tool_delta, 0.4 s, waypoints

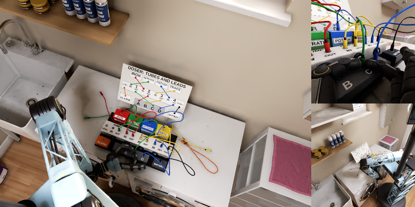R -53 1351 409, 89 0 46, 46 0 -89, 4, tips 0 -15 159, 30 95 176, 0 11 160, -30 95 176. Base. Camera 1401, 4 88 48, 100 -5 0

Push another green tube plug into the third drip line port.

R500500499500501499509t500494500i500500500m500506500r500500500 B500500500
